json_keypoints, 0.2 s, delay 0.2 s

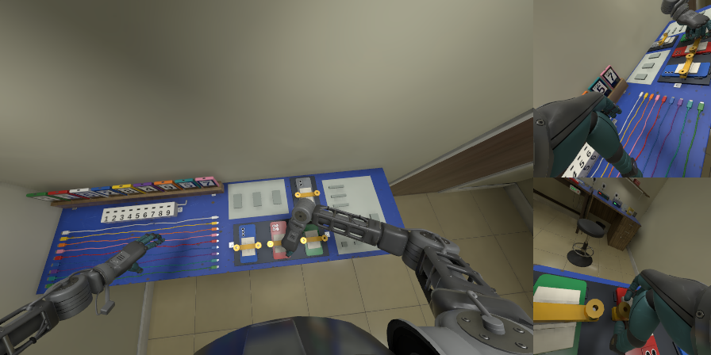R 217 -117 25, -1 1 -100, -85 53 1, 25, tips 16 18 107, 17 73 107, 6 44 68, -10 40 60. L 252 414 155, 0 0 -100, -82 57 0, 96, tips 15 12 123, 21 -106 124, 4 -106 125, -13 -107 122. Base. Head -9 69. Camera 215 -8 864, 36 -5 -93, -15 -99 0
{"right": {"points": [218.4, -117.3, 145.1, 236.5, -128.5, 24.9, 198.1, -104.8, 25.4], "thumb": [15.7, 18.1, 107.2], "index": [16.7, 72.8, 107.3], "middle": [6.4, 43.6, 67.7], "ring": [-9.9, 40.4, 60.1]}, "left": {"points": [252.6, 414.6, 275.4, 204.4, 447.1, 155.4, 299.9, 381.3, 155.3], "thumb": [15.0, 12.0, 123.1], "index": [21.1, -105.7, 124.2], "middle": [4.0, -106.2, 125.3], "ring": [-12.5, -106.9, 121.5]}, "base": [0.0, 0.0, 0.000], "head": [-0.151, 1.199]}

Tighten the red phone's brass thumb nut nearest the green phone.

{"right": {"points": [218.7, -117.4, 145.4, 238.3, -121.0, 25.2, 196.5, -113.4, 25.7], "thumb": [16.5, 20.6, 106.4], "index": [16.3, 72.7, 108.0], "middle": [6.4, 43.7, 73.6], "ring": [-9.9, 40.1, 65.3]}, "base": [0.0, 0.2, 0.000], "head": [-0.153, 1.199]}
